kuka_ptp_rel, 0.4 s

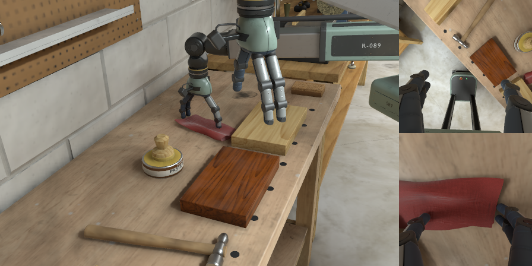R joints 35 87 230 -1 -86 25, 579 -550 16, 0 -1 -100, 50 -87 1, 121, tips 0 -74 143, 12 65 147, -12 64 147. L joints -16 113 267 0 -113 106, 659 -6 314, 0 0 -100, 0 -100 0, 126, tips 0 75 145, 12 -74 147, -12 -74 147. Torso joints 664. Camera 969 613 615, -28 -84 -47, -94 34 -5

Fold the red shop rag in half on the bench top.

R: PTP_REL {A1 -0.18, A2 -0.14, A3 -0.4, A4 -0.14, A5 0.43, A6 -1.90}
R: GRIP(78.1)
R: SET_thumb({thumb_x 0.0, thumb_y 24.3, thumb_z 4.6})
R: SET_index({index_x 0.0, index_y -19.6, index_z 1.9})
R: SET_middle({middle_x 0.0, middle_y -20.6, middle_z 2.2})
